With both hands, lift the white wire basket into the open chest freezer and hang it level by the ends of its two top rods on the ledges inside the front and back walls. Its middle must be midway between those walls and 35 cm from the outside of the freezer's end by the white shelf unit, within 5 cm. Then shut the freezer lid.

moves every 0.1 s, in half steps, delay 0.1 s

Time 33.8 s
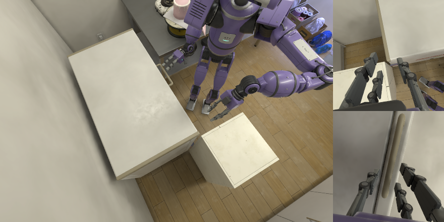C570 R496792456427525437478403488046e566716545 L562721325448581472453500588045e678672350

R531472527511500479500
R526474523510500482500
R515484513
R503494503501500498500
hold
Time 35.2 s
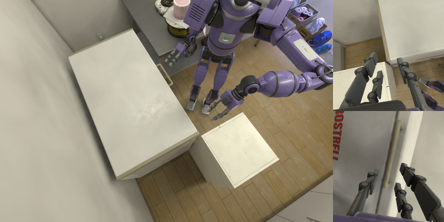C570 R502786462432541440463409480046e577701549 L561721325448581472453500588045e678672350

done
